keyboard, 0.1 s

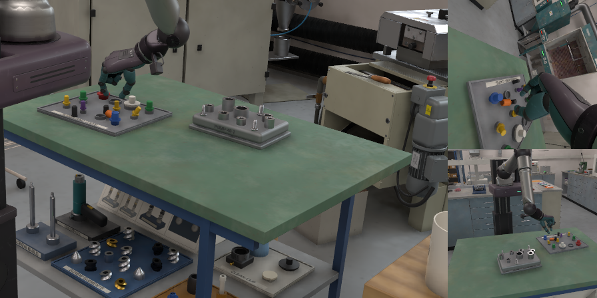R -237 539 1752, -16 91 39, -99 -14 -9, 13, tips 15 27 125, 15 66 125, 7 43 74, -10 41 66, -21 39 60. Base. Camera 621, 3 36 93, 100 -7 0

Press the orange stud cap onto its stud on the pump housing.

> a1 f2 i2 q3
